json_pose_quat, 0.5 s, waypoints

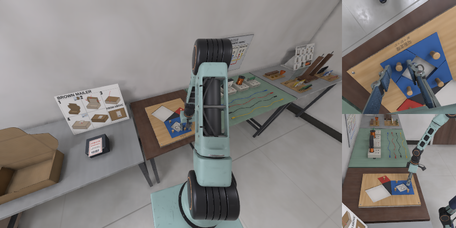R 488 -135 39, 14 -2 -99, 13 99 -1, 45. Base. Camera -2 113 752, 67 -18 -72, -26 -96 0
{"arm": {"position": [0.488, -0.135, 0.039], "rotation": [0.069, 0.063, 0.996, -0.008], "gripper": 0.045}, "base": [0.000, 0.000, 0.000]}

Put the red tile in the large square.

{"arm": {"position": [0.556, -0.146, 0.079], "rotation": [0.049, 0.063, 0.997, -0.008]}}
